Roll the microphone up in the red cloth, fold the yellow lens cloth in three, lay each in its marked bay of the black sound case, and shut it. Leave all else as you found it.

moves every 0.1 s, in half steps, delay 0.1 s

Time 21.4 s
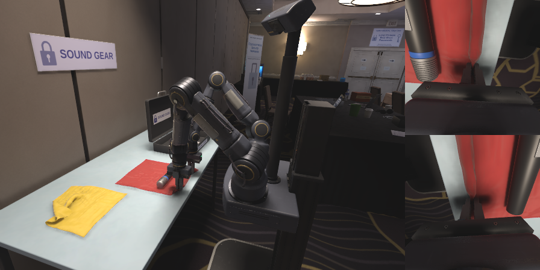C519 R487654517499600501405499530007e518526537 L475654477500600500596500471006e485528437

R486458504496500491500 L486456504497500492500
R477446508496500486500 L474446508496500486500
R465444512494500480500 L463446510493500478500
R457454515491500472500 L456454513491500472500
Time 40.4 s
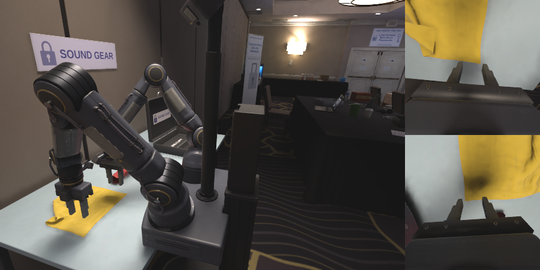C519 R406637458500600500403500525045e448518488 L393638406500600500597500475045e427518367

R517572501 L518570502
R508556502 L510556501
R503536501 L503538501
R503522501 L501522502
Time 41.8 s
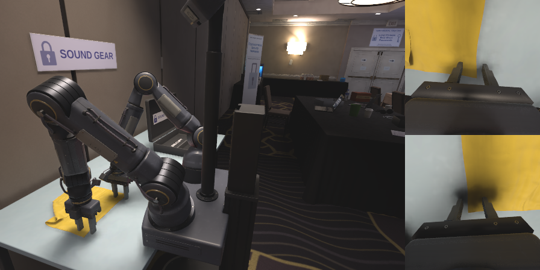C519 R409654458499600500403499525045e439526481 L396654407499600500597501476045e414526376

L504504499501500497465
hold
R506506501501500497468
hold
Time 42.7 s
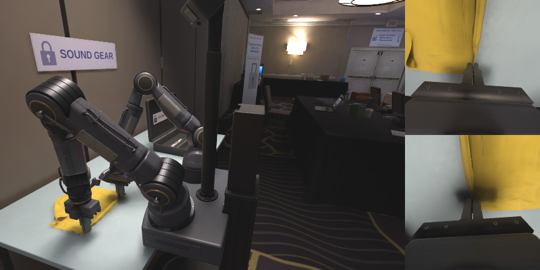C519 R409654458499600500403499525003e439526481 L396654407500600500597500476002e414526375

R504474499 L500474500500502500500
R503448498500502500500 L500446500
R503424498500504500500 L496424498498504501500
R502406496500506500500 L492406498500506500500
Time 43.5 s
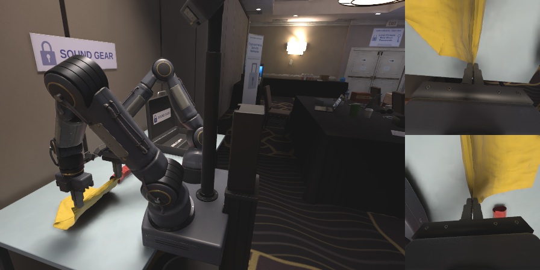C519 R409623456499600500404499529002e456513490 L394623406500600500596500471002e434514365

R498392501 L497392502
R498392501 L498392501
R498394501 L498394501
R498406501 L500404500
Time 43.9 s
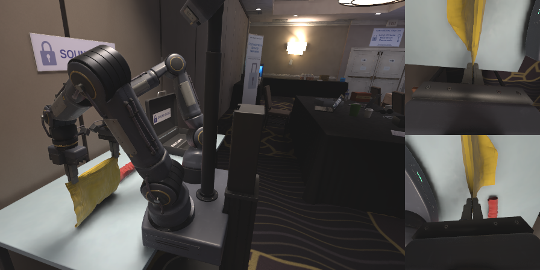C519 R408599456499600500404499529002e467508495 L393599406500600500596500471002e448509362

R501420502 L501420502500500500500
R501432502 L501434502
R501448502500502500500 L501448502
R500466500 L502464499
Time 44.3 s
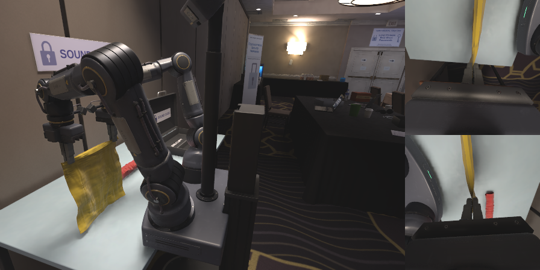C519 R408582457500600500404500529002e473506497 L393582407500600500596500471002e454507362

R502480499 L502480499
hold
hold
hold
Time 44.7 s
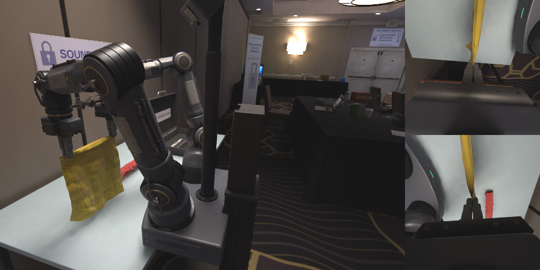C519 R408578457500600500405500530002e474506497 L392578406500600500596500471002e455507361

hold
hold
hold
R503502501
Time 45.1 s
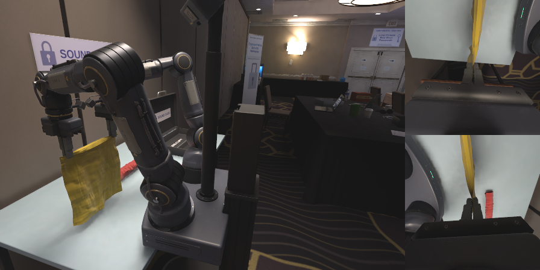C519 R408578457500600500405500530002e474506497 L392578406500600500596500471002e455507361

hold
hold
hold
hold
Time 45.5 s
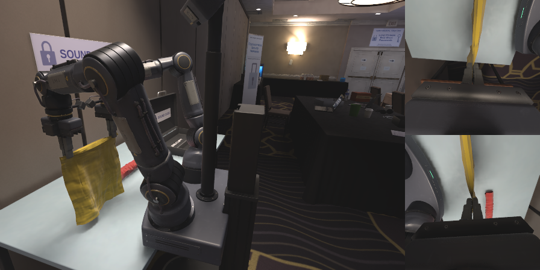C519 R408579457500600500405500530002e474506497 L392578406500600500596500471002e455507361

hold
hold
hold
hold
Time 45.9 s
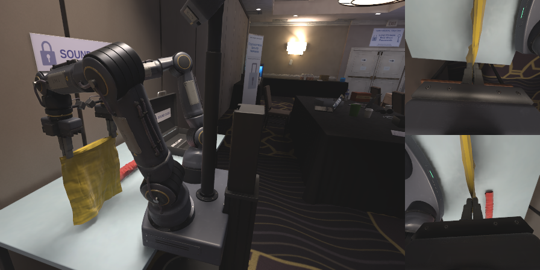C519 R408579457500600500405500530002e474506497 L392578406500600500596500471002e455507361

hold
hold
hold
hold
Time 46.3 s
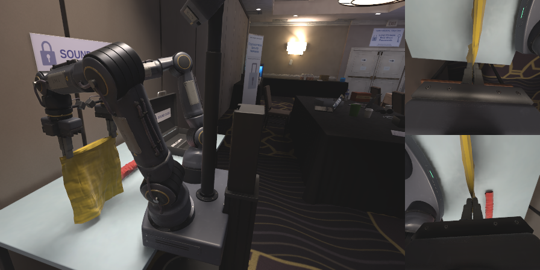C519 R408579457500600500405500530002e474506497 L392578406500600500596500471002e455507361

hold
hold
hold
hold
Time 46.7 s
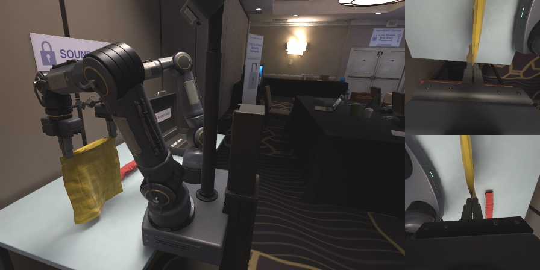C519 R408579457500600500405500530002e474506497 L392578406500600500596500471002e455507361

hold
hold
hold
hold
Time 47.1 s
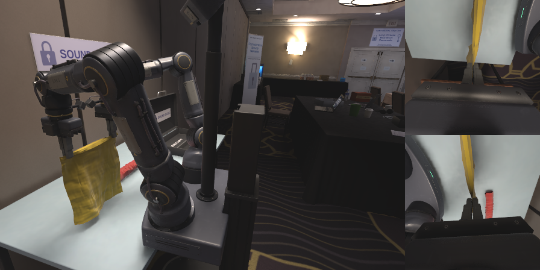C519 R408579457500600500405500530002e474506497 L392578406500600500596500471002e455507361

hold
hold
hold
R495506503 L497506502
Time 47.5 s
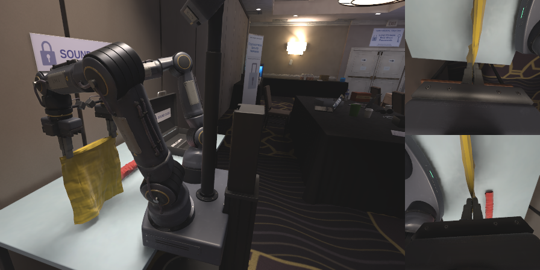C519 R408579457500600500405500530002e474506497 L392578406500600500596500471002e455507361

R489514505 L488516503
R478528507e479506487 L478528507
R469538511 L469538511
R461546514499500498500 L462546511
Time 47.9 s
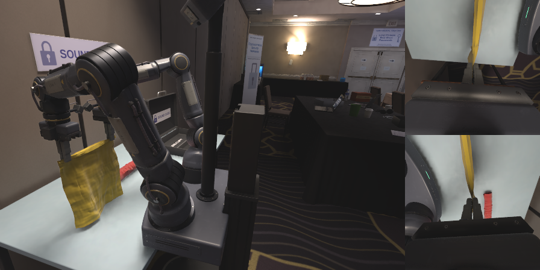C519 R404583458500600500405500530002e471506496 L389583408500600500596500471002e452508362

R455554516 L455554516499500498500
R451560516499500496500 L449558517498500497500
R446562520499500496500 L445562518499500496500
R443564519499500496500 L443564519499500496500
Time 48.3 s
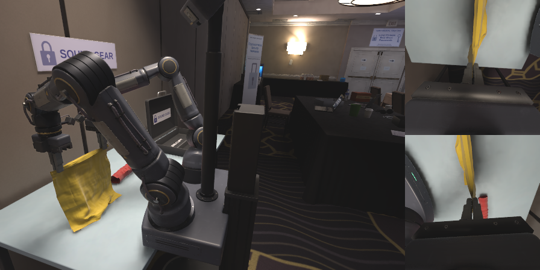C519 R393596461503600499405503530002e461511494 L378596411503600499596497471002e438512366

R443562519497500495500 L445562518497502495500
R444564521497500495500 L444562521497502495500
R441564520498500494500 L441564520498500494500
R441560520498500494500 L441560520499500496500
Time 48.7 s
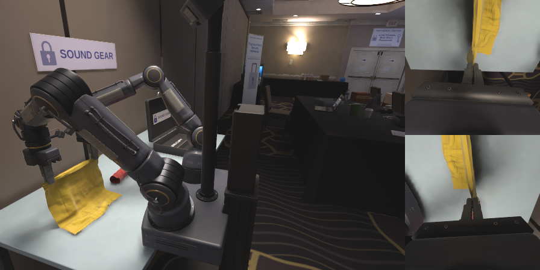C519 R380610465507600498405508530002e446520492 L364610415508600497595492470002e421521372

R443556519498500494500 L443556519499500496500
R443554519499500496500 L443552519498500494500
R443552519498500494500 L442552517497500495500
R446550520497500495500 L445550518497500495500
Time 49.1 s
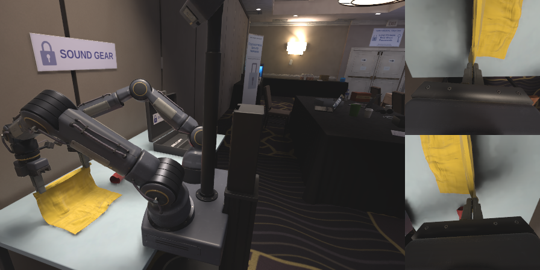C519 R366623469513599497405513529002e432535491 L351623419513599496595487470002e406534380

R449546517498500497500 L449546517498500494500
R463534513499500496500 L463534513
R478520507 L478520507499500498500
R491508504 L491506504
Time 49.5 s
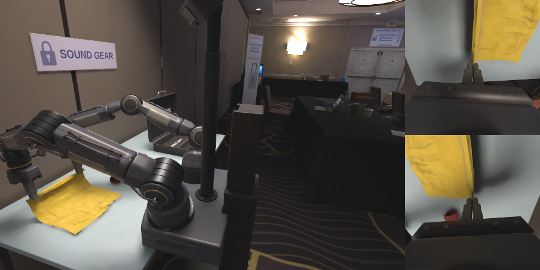C519 R356632473517598495406518529002e422552489 L340632422516599495594483471002e397549388

L499500503
hold
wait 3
R503496501
L503496501
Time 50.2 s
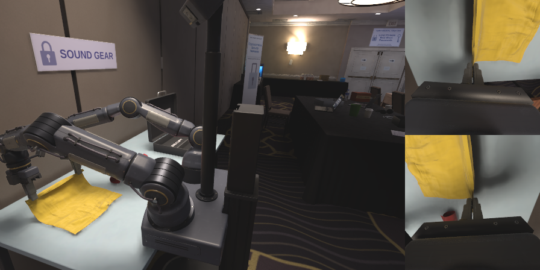C519 R355633473517599495406517529002e420554489 L340633423517598495594482471002e396551389

hold
hold
hold
R507500500502500506500 L506500498502500506500
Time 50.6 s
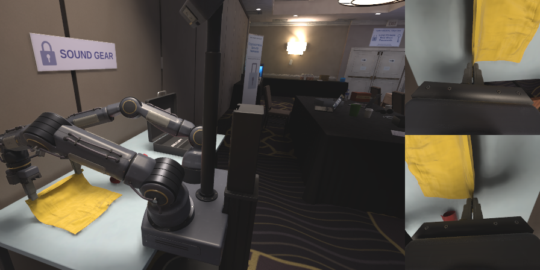C519 R355633473517599495406517529002e420554489 L340633423517598495594483471002e396551389

R512502499503500512500 L511502498503500512500
R517502496506500520500 L516502494506500520500
R520504494509500528500 L518504495509500528500
R524506493510500532500 L522506493510500532500
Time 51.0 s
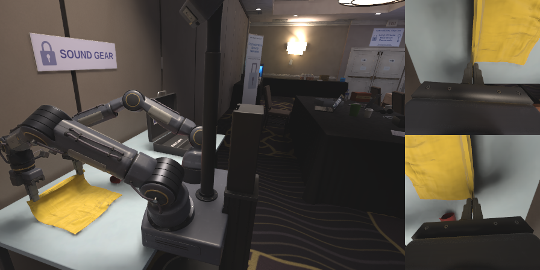C519 R357634472505600499405505530002e424547490 L342634422505600498595494470002e399545385

R526508495510500532500 L524508493510500532500e535454462
R526514495510500529500 L526514492510500532500
R529522493511500531500 L528522491510500532500
R530526492510500532500 L530524492510500529500
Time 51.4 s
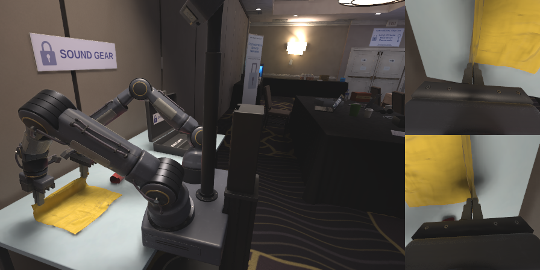C519 R362637471481598506406480529002e433533487 L347637420481598505594520471002e407534377

R532528490508500530500 L532526490510500529500
R529528493508500526500 L529528493509500528500
R526528495507500522500 L524530496507500522500
R519526497506500516500 L521528498504500514500
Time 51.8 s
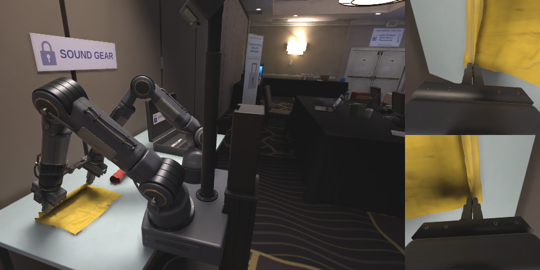C519 R369643469461591512413459527002e439528473 L353643418461591512587541473002e413526382

R517524496505500511500 L521528498502500511500e522500651
R512520497503500508500 L514520496501498509500e522514644
R511516498502500506500 L504510495501498509500e517520604
R509510499502500506500 L502504496502500506500
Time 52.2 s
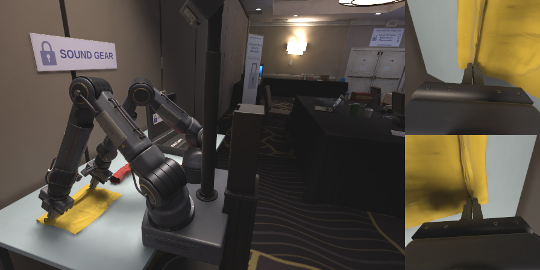C519 R372648468454588515416452526002e441531457 L357649418454588514584548474002e417526410

R504504499
hold
L503500501
hold
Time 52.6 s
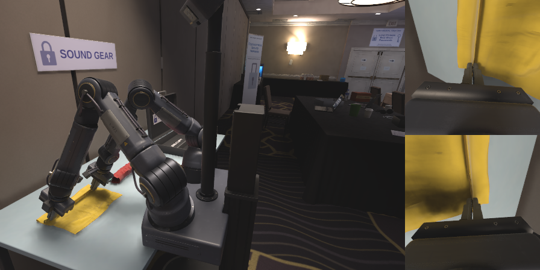C519 R372650468452586515417450526002e442532452 L357649417452587515583550474002e418528417

hold
hold
R503498501500500500540 L502498499500500500540
R503498501500500500540 L502498499500500500540
R501498502500500500540 L501498502500500500540
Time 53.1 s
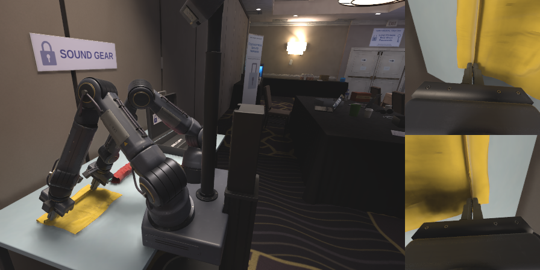C519 R372649468452587515417450526002e442532452 L357649417453587515583550474002e418528417

R501500502500500500537 L501498502500500500540
L503498501501500502540
R502498499 L503498501501500502540
L503498501498500501536
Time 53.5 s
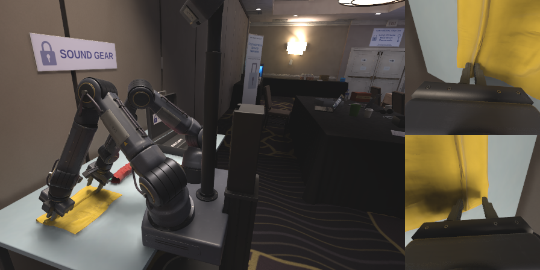C519 R372649468452587515417450526045e442532452 L357649417452586515583550475016e418528417

hold
L503500501500500500500
hold
R504494499499500498500 L504494499501500497500
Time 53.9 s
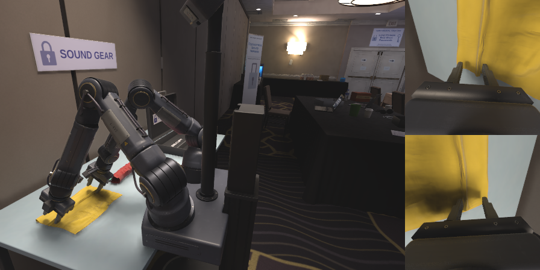C519 R372649468452587515417450526045e442532452 L357649417452587515583550474045e419528418

R511484498497500495500 L511484498498500494500
R517476496497500492500 L517478496497500492500
R520474494498500489500 L521478496496500491500
R521476496498500489500 L520476494496500491500
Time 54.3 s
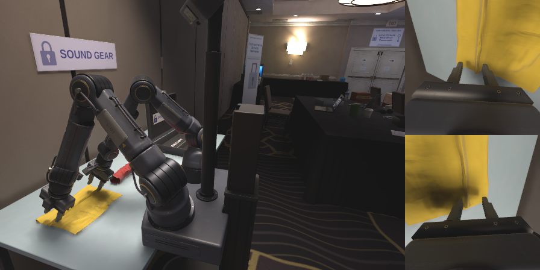C519 R375646467456589514415454526045e442528458 L359646417457589514585546474045e419524409

R521474496496500491500 L517470493496500491500
R532476490494500484500 L529472490496500486500
R549478487492500477500 L550476485494500477500
R563478482490500471500 L567478484492500470500
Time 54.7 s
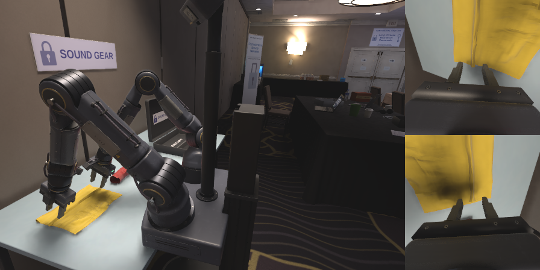C519 R380641465466593511411464528045e444523468 L365641414465593510589536473045e418521382

R572480478490500468500 L574482484489500466500
R571496477490500468500 L574498484490502468500
R570518472490500471500 L575518483492502470500
R562540473492502477500 L564540488493500476500
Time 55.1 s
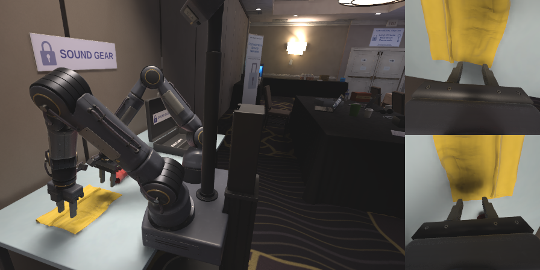C519 R395639460489599504405488529045e446520481 L380639410488599503595512470045e421521371

R548558478495502482500e468530485 L550556493496500483500
R530558487498500489500 L533558495496500491500
R513546494 L516546499
R506532498 L506530501
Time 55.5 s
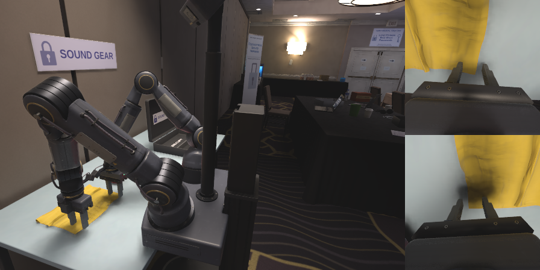C519 R404650456500600501405500530045e440525480 L389651408500600500595500470045e415526373

R503518501 L501516502
R501508502 L500510500
hold
R501506502499500498500
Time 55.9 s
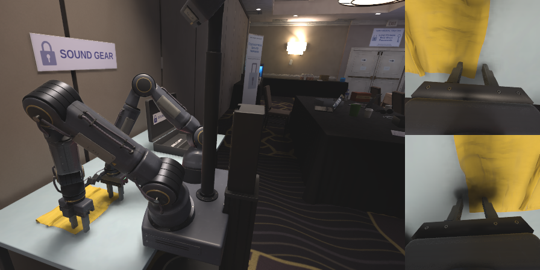C519 R404654456499600501405499530045e438528478 L389654409499600500595501470045e412528375

hold
hold
R503506501500500500460 L503504501501500497460
R503506501499500498460 L503504501501500497460
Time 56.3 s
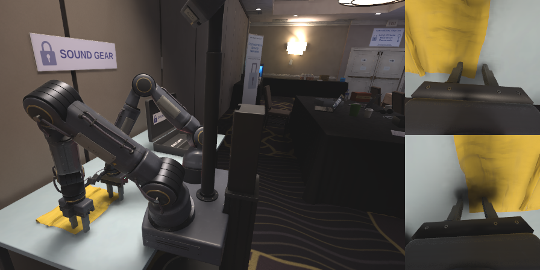C519 R404654456499600500405499530044e438528478 L389654409499600500595501470045e412528375

R503504501499500498460 L503504501500500500460
hold
R504506502499500498460 L504504499501500497466
hold
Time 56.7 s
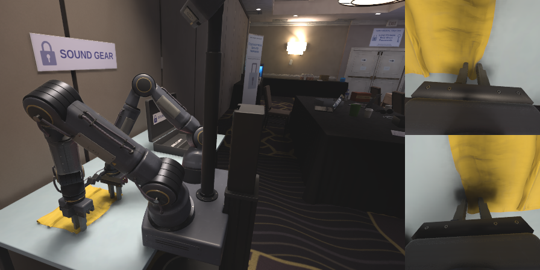C519 R404654456499600500405499530019e438528478 L389654409499600500595501470013e412528375

hold
hold
hold
hold
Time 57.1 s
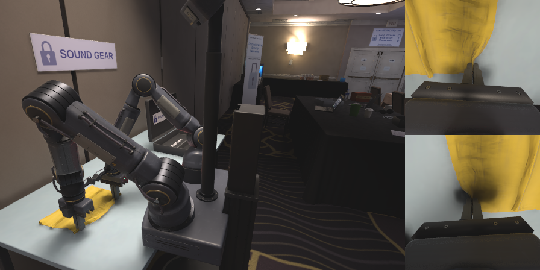C519 R404654456499600500405499530002e438528479 L389654409500600500595500470002e412528375

R503502501 L502500499
R503494501 L502492499
R498476504 L497476502
R490454507 L490454507
R476442511499500496500 L478442510498500497500
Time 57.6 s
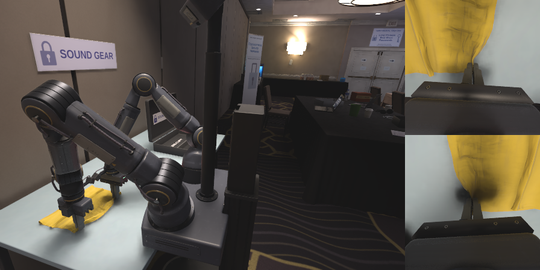C519 R404652456500600500405500530002e439527480 L389652409500600500595500470002e414527373

R462444516499498491500 L464444515496498491500
R451452521496498486500 L451452521494498484500
R445460522493500478500 L443460523494500480500
R441474523492500474500 L441474523493500476500
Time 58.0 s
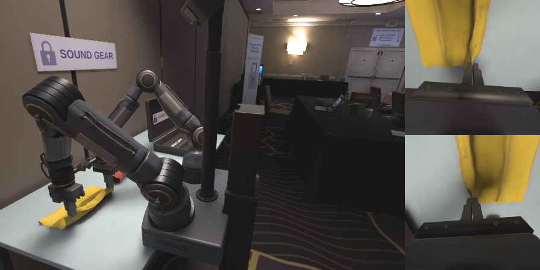C519 R396640459506600498405506529002e440525487 L381640412507600498595493471002e415526372

R444492521492500474500 L446492520492500474500
R450510519492500474500 L450508519489500473500
R453520517491500472500 L452518518489500473500
R458526516491500475500 L458526516492500474500
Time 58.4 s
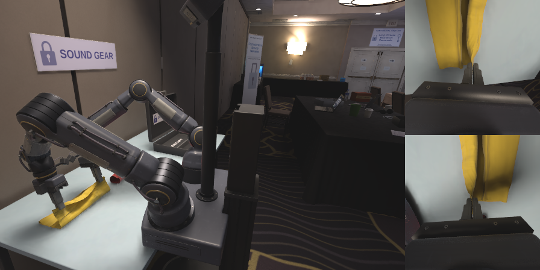C519 R383637464526596492408527528002e429538492 L368637416526596492592473472002e403538379

R466528513494500480500 L465528512493500478500
R473530511496500483500 L475528509494500484500
R480530506496500486500 L483528507497500488500
R486526504495502489500 L486526504496500491500
